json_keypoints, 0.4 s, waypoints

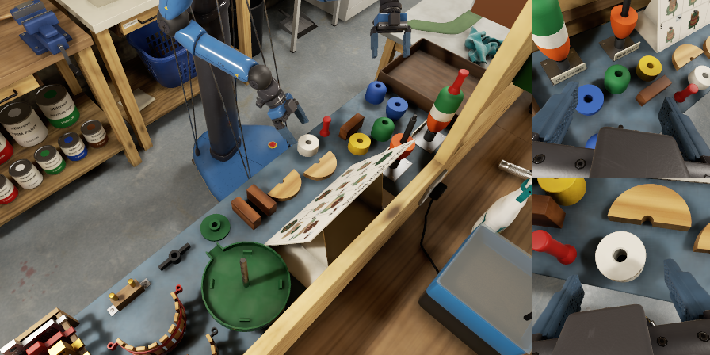R 372 -198 78, 62 6 -78, 9 -100 0, 94. L 534 122 240, 42 -66 -62, -84 -54 0, 94. Base. Camera 712 -979 1013, -29 49 -82, 86 51 0
{"right": {"points": [296.8, -204.9, 171.5, 366.5, -140.9, 78.2, 376.9, -254.4, 77.8]}, "left": {"points": [483.5, 201.9, 314.1, 486.2, 91.7, 239.9, 582.4, 152.9, 240.2]}, "base": [0.0, 0.0, 0.000]}

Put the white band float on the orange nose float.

{"right": {"points": [332.8, -199.4, 127.5, 402.6, -136.4, 33.7, 413.0, -249.9, 34.4]}, "left": {"points": [483.6, 201.9, 314.4, 486.3, 91.7, 240.1, 582.5, 152.9, 240.4]}, "base": [0.0, -0.1, 0.000]}
